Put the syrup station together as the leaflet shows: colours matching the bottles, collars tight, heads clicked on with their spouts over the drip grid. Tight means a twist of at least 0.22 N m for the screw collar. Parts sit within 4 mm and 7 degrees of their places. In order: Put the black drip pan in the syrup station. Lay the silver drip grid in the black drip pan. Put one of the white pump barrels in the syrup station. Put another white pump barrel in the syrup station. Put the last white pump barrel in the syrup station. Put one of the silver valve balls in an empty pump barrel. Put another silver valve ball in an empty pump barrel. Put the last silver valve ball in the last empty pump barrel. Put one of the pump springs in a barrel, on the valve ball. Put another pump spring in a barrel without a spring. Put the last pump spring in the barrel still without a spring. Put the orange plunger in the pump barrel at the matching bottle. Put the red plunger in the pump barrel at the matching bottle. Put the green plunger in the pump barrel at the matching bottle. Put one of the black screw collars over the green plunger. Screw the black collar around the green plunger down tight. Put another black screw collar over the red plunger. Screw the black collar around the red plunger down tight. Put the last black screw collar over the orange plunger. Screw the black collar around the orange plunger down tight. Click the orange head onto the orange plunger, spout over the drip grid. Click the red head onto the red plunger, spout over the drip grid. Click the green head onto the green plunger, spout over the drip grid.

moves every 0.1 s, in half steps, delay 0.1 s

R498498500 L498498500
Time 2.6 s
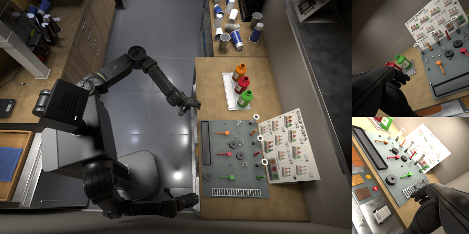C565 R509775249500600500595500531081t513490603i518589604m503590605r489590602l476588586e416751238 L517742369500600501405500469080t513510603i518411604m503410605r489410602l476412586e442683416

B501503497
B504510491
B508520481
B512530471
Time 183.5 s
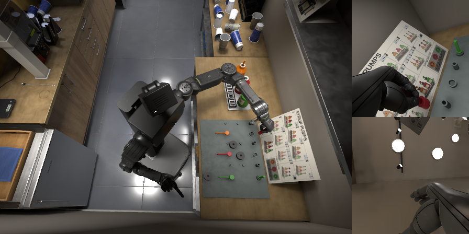C565 R496723256555443439455418535081t513490603i518589604m503590605r489590602l476588586e417793300 L627764348501600500417501555000t513467604i520457605m505450606r491465547l482465543e572726425

L492470631500506500500
L492478633500506500500
L491480635500506500500t502487495m500512494r500499500
L489480635
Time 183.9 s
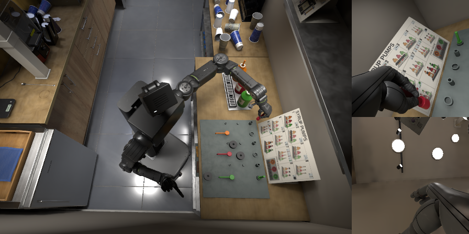C565 R496723256555443439455418535081t513490603i518589604m503590605r489590602l476588586e417793300 L626759370501600499419501558001t513467604i520457605m505450606r491465547l482465543e561722441

L490480633502504500500
L490482633502506500500
L492482633e437488546
L492482633502506500500
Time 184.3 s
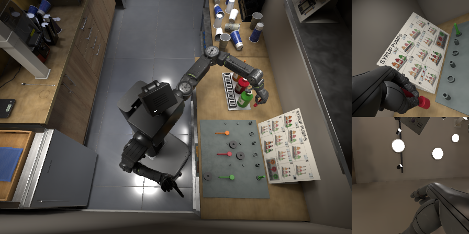C565 R496723256555443439455418535081t513490603i518589604m503590605r489590602l476588586e417793300 L625756393501600500421501561001t513467604i520458605m505450606r491464547l482465543e548718452

L490482633i499503499
L490486633502504500500
L490488633500504500500
L490496633500506500500
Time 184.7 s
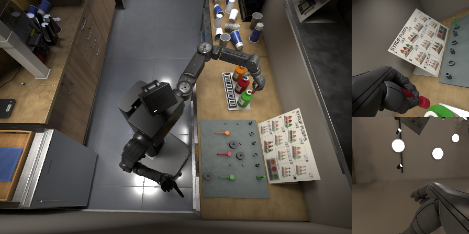C565 R496723256555443439455418535081t513490603i518589604m503590605r489590602l476588586e417793300 L623754416501600500422501563001t513467604i521457605m505450606r491464547l482465543e538717458

L490504631500506500500
L491514629502506500500
L492520621
L493520597502504500500
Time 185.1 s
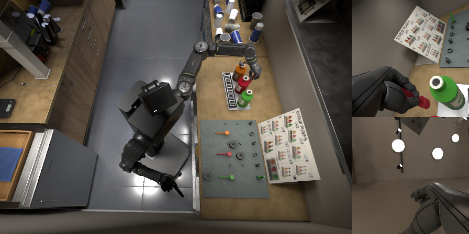C565 R496723256555443439455418535081t513490603i518589604m503590605r489590602l476588586e417793300 L622755439501600499425501566001t513467604i521457605m506450606r491464547l482465543e532717461

L495516571
L496510538
hold
hold
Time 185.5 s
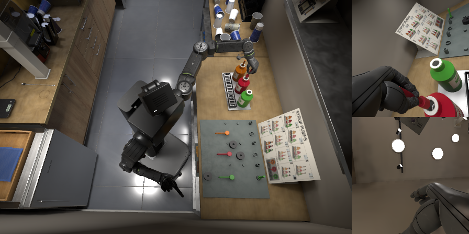C565 R496723256555443439455418535081t513490603i518589604m503590605r489590602l476588586e417793300 L621758451501600499426501567001t513467604i521457605m506450606r491464547l482465543e532718461

hold
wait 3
L498496498
hold
Li499502499m499513493
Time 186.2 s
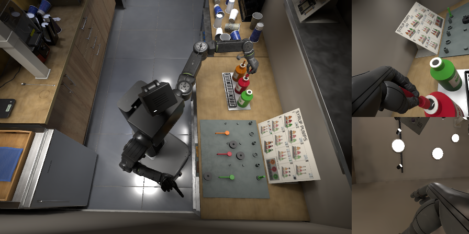C565 R496723256555443439455418535081t513490603i518589604m503590605r489590602l476588586e417793300 L621758451501600500426501567001t513467604i521457605m506450606r491464547l482465543e532718461

hold
hold
L495504497499500496500t501489496m499511494
L493508496498500491500t500491497i499502499m500509495
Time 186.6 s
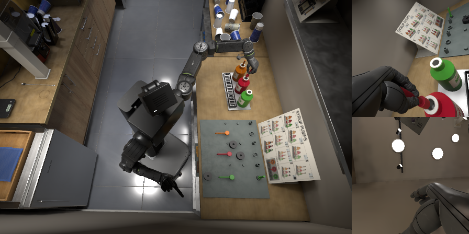C565 R496723256555443439455418535081t513490603i518589604m503590605r489590602l476588586e417793300 L621758451501600500426501567001t513467604i521457605m505451606r491464547l482465543e532718461

L492516498
L494522499m500509495
L496530499m499509496
L498538498
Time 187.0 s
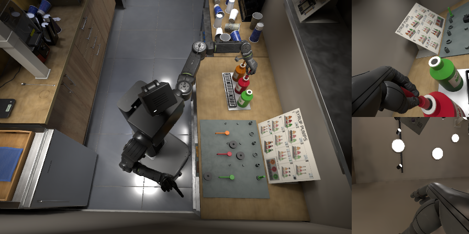C565 R495723256555443439455418535081t513490603i518589604m503590605r489590602l476588586e417793300 L621761451504600499426504567001t514467604i521456605m505450605r491464547l482465543e529718462

L498542500m500511495
L498540500
L498528500
Lt500491497m499509496
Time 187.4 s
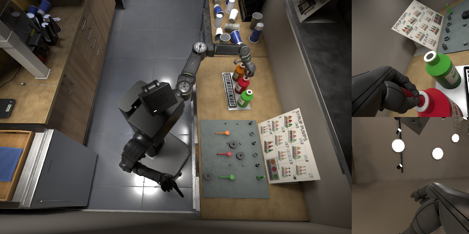C565 R496723256555443439455418535081t513490603i518589604m503590605r489590602l476588586e417793300 L621768451504600499426504567001t513467604i521456605m505451605r491464547l482465543e530719462

hold
hold
Lt500493498i499502500m500508497
L498494500t500498499i500501500m501502499
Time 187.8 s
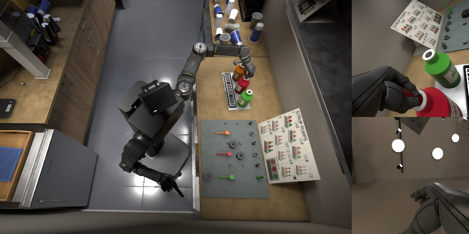C565 R496723256555443439455418535081t513490603i518589604m503590605r489590602l476588586e417793300 L621769451504600499426504567001t513467604i521456605m504451605r491464547l482465543e530720462

Lt500501500i500499500m501499500
Lt500501500m500498500
Lt500502500i500497500m500498500
Lt500502500i500497500m500498500
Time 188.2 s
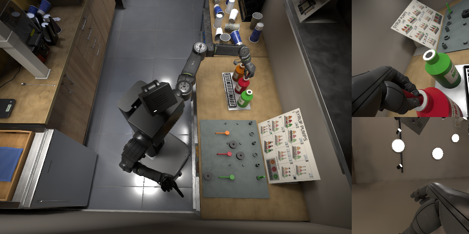C565 R496723256555443439455418535081t513490603i518589604m503590605r489590602l476588586e417793300 L621769451504600499426504567004t513469605i521455605m505448606r491464547l482465543e530719462

Lt500506500i501492500m500495499r500501501l500500501
L497494497t500511500i500487500m500490499r500501504l501502502
L497478497t499512500i500486500m500489499r500501503l500502504
L497456495t499509500i499490500m501494500r500501506l500501503
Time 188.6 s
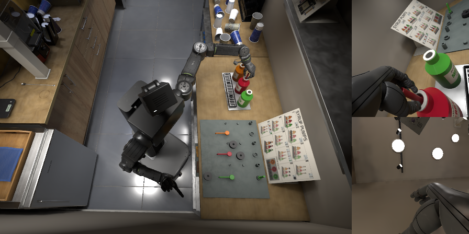C565 R496723256555443439455418535081t513490603i518589604m503590605r489590602l476588586e417793300 L621768451504600499426504567021t513477605i521445605m505441605r492465549l482466544e530719462

L499430484i499495500r500501504l500500502
L499418465r500500504l500500501
L502436427m500501500r500500502l500500501e502494498
L502466394500498500500l500500501
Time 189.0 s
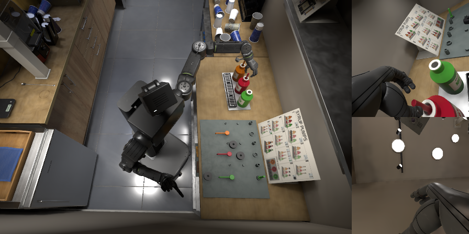C565 R496723256555443439455418535081t513490603i518589604m503590605r489590602l476588586e417793300 L621757447504600499426504567033t512483605i520438605m506437605r492466554l482467547e529718462

L504492370l501500501
L503502362l501500501
L504508360498498502500l500500501
L502510359l500500502
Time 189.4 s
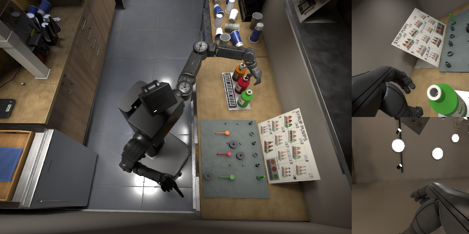C565 R496723256555443439455418535081t513490603i518589604m503590605r489590602l476588586e417793300 L622756426504600500425503566033t512483605i520438605m505438605r492466555l482467548e531717461

L503514362
L501520361500498500500
L503522364
L501526363498498500500
